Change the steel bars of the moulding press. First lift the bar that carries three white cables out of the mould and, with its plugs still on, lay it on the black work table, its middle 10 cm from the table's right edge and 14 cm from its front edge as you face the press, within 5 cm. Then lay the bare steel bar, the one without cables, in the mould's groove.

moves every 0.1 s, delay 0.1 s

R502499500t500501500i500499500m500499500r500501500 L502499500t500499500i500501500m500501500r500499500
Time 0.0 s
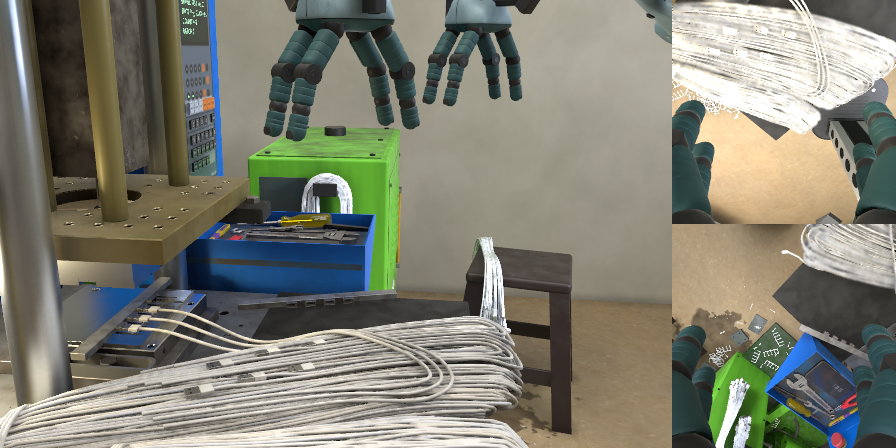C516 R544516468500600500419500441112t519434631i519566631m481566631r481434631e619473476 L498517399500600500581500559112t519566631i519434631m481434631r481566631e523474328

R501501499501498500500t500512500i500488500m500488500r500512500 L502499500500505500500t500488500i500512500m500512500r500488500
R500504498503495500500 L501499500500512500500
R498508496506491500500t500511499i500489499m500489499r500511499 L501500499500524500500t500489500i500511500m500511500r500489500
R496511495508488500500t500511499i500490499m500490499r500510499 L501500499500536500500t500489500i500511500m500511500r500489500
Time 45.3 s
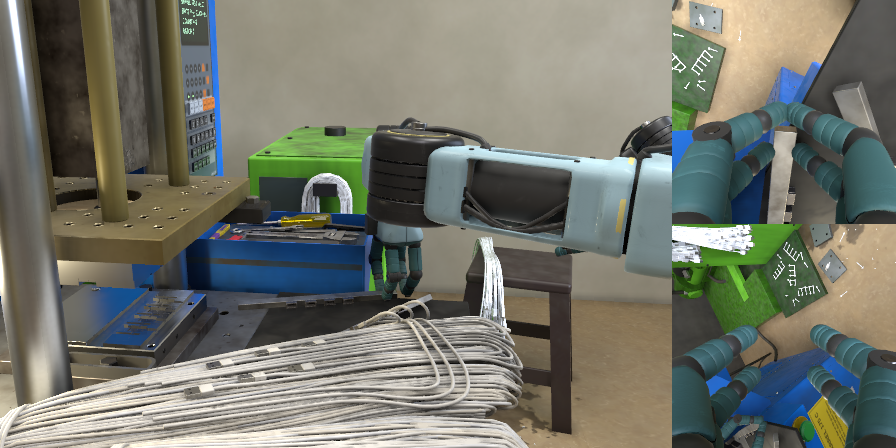C516 R590577506451574546554567449038t519473632i519527631m481527631r481473631e688517500 L520592482500600500525500403000t518508629i519496630m481485631r481514630e516532405

L508501511501488497500e507501509
L510501514502483496500t500497499i500505497m500509497r500491497e508502511
L511501517503481496500t500487493i500519488m500524488r500476489
L510501518503480496500t500479487i500530477m500536478r500464478
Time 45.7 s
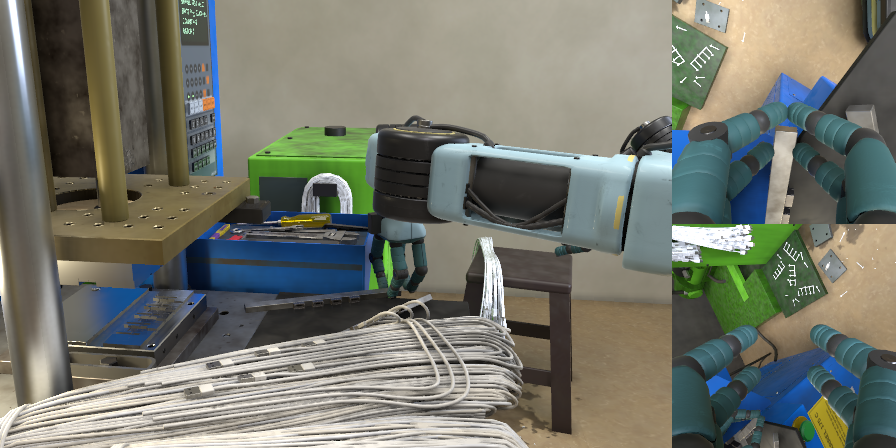C516 R590577506451574546554567449038t519473632i519527631m481527631r481473631e688516500 L522592485503600501539500408000t518509629i519496629m481485631r481515630e518532408

L508501518504480495500t500483490i500525482m500531482r500469482
L507500518505480494500t500490495i500516490m500522489r500477489
L506499518506480494500t500497499i500507496m500513495r500486495
L506500518506480495500t500504502i500497501m500503499r500496499
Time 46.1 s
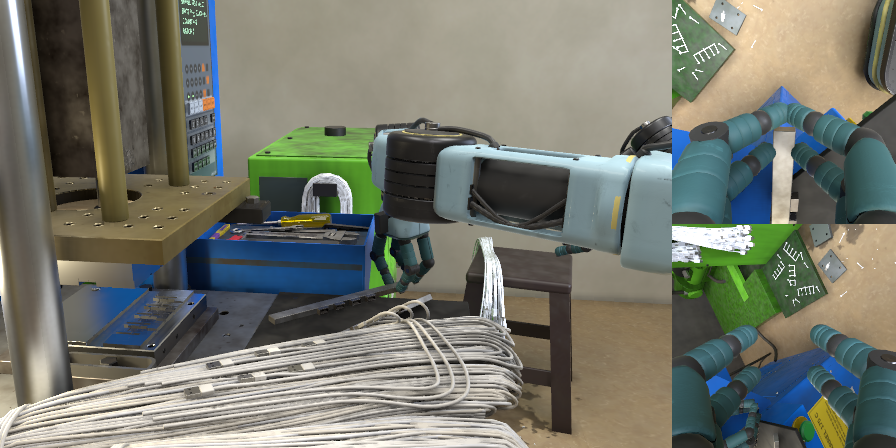C516 R590577506451574546554567449038t519473632i519527631m481527631r481473631e688516500 L525591492508599506560501420000t518507628i519497628m481486630r481514630e521533411

L505500518506480495500i500497501r500496499
L505499518506480495500t500503501
L504499516505483495500t500497499i500504498m500510497r500491497
L503499512504486496500t500486494i500519489m500524489r500477489
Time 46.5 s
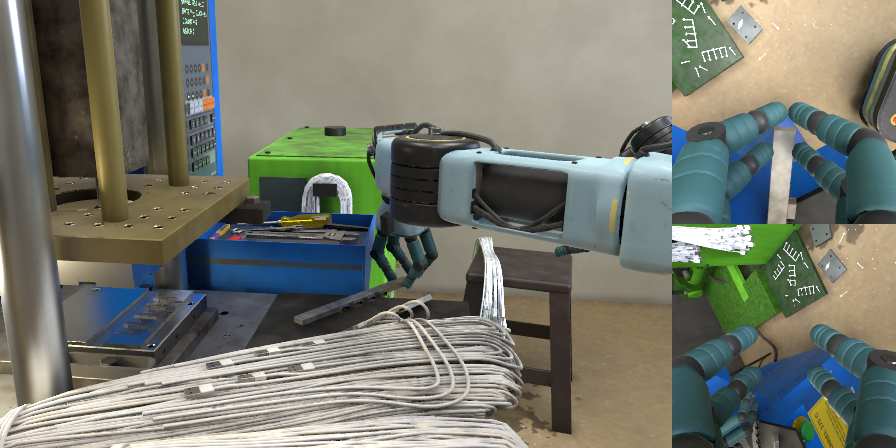C516 R590577506451574546554567449038t519473632i519527631m481527631r481473631e688516500 L527591498511598515577501436000t518511630i519494629m481484631r481514631e522534413

L502499507t500477487i500531478m500536478r500465478
L502499503502496499500t500480488i500528479
Lt500487492i500519487m500527485r500473485
Lt500494497i500511494m500518492r500482492
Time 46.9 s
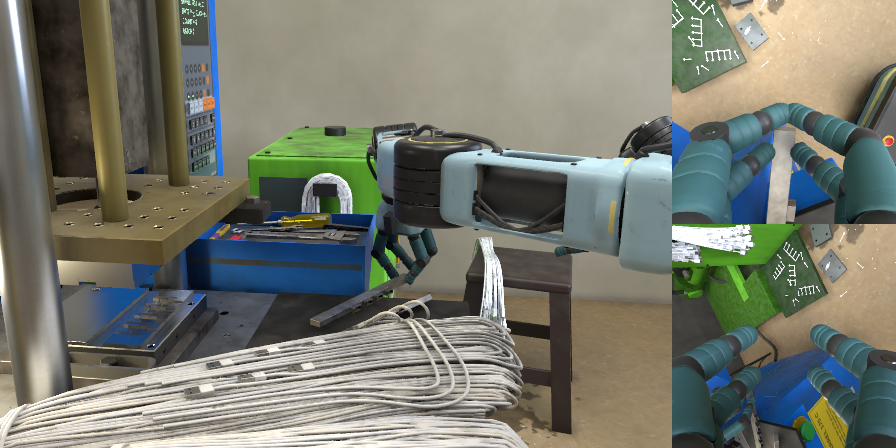C516 R590577506451574546554567449038t519473632i519527631m481527631r481473631e688516500 L527591501512597519583500444000t518507628i519498627m481485630r481513630e523535414

Lt501500500i500501499m500509497r500492497
Lt500503502i500496502m500504499r500497499
Lt500503501i500496502
Li500497501
Lt500495497i500507496m500513495r500488495
Lt500484492i500522486m500527486r500474486
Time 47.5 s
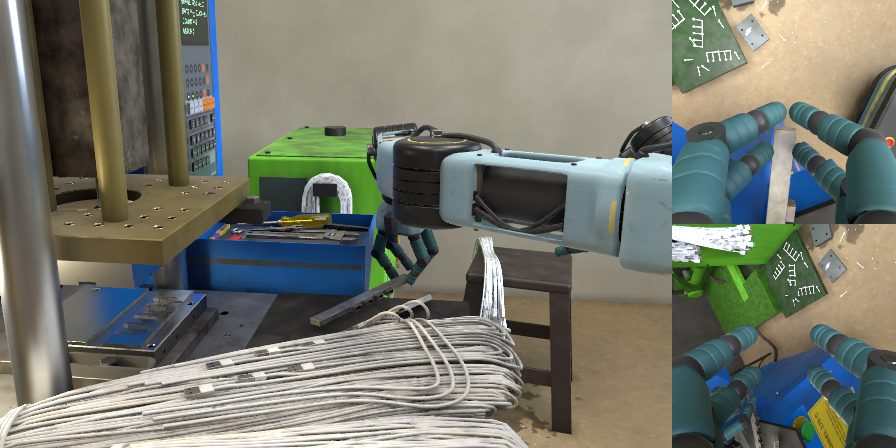C516 R590577506451574546554567449038t519473632i519527631m481527631r481473631e688516500 L527591501512597519583500444001t518511630i519494629m481484631r481515631e523535414

Lt500476486i500532475m500538475r500463475
Lt500482490i500526482m500534480r500467480
Lt500488494i500517489m500525487r500475487
Lt500495498i500509495m500517493r500484493
Lt500502501i500499501m500507498r500494498
Lt500504502i500496502m500504499r500497499
hold
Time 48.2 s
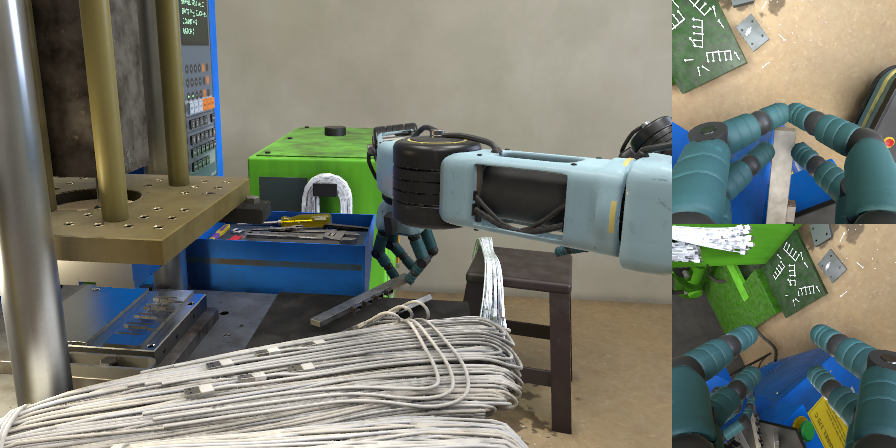C516 R590577506451574546554567449038t519473632i519527631m481527631r481473631e688516500 L527591501512597519583500444000t518509629i519497628m481485631r481514630e523535414

hold
Lt500489495i500514492m500520491r500480491
Lt500479488i500528480m500533480r500467481
Lt500478486i500530476m500537475r500463476
Lt500485491i500521485m500530483r500471483
